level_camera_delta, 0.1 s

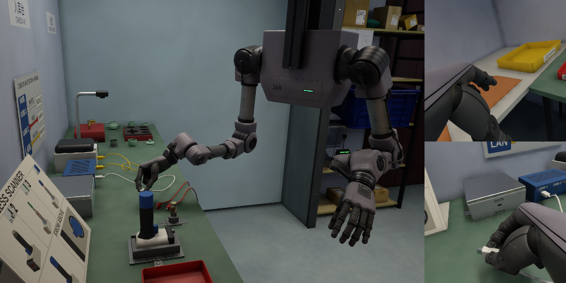R -229 491 1095, -18 76 -63, -95 4 32, 5, tips 15 36 124, 21 56 126, 5 57 125, -12 41 57, -27 38 53. L 325 429 745, -43 88 -19, 21 30 93, 96, tips 15 12 123, 26 -105 124, 5 -106 125, -16 -106 122, -40 -102 103. Base. Camera 569, 1 27 96, 100 -3 0

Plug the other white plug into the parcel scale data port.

R497491501495502497495t505528487i499482492m500488494r500501499l500500499 L500500500500500500500t500500500
